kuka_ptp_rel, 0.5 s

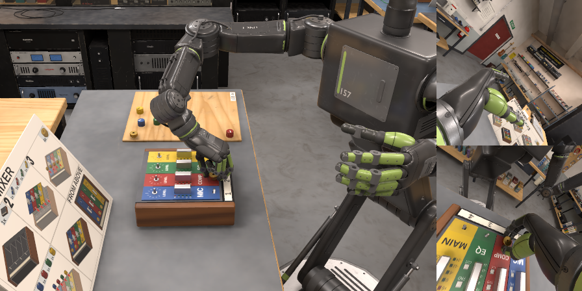R joints 90 37 -102 82 130 -82 -99, 434 -147 92, -2 1 -100, -74 68 2, 20, tips 15 28 125, 24 63 125, 6 63 126, -10 41 66, -21 39 60. L joints 22 28 19 138 43 -62 92, 470 256 418, 63 -77 9, -76 -64 -13, 96, tips 15 12 123, 21 -106 124, 4 -106 125, -13 -107 122, -28 -104 102. Torso joints 455. Base. Camera 951 600 782, -48 -68 -55, -82 57 2

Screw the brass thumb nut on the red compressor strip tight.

R: PTP_REL {A1 1.88, A2 11.92, A3 -2.87, A4 14.87, A5 -4.19, A6 25.76, A7 33.44}
R: GRIP(3.4)
R: SET_thumb({thumb_x 0.6, thumb_y 11.6, thumb_z -2.9})
R: SET_index({index_x -0.6, index_y -3.2, index_z -1.5})
R: SET_middle({middle_x 0.0, middle_y -6.1, middle_z -1.8})
R: SET_ring({ring_x 0.8, ring_y -0.1, ring_z -2.7})
R: SET_little({little_x -0.2, little_y 0.0, little_z -3.2})
L: PTP_REL {A1 -0.68, A2 -0.23, A3 0.18, A4 -0.05, A5 0.11, A6 0.55, A7 -0.44}
SET_torso({t1 2.8})
